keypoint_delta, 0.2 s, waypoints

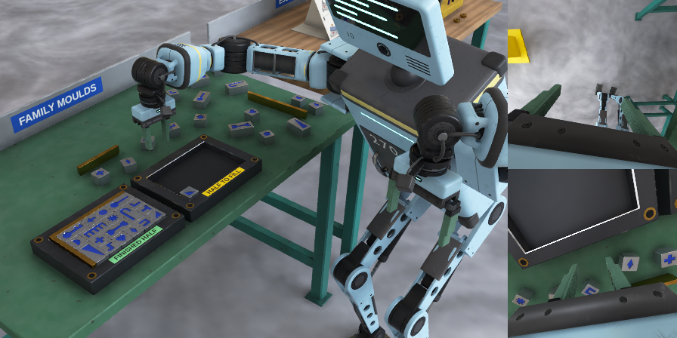R -267 918 1448, 0 100 0, -72 0 -70, 48. L 296 721 866, 0 100 0, -60 0 80, 110. Base. Camera 997, 0 57 82, 100 0 0

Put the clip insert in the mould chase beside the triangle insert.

R477505545479500515517501488 L500500500 B500500500
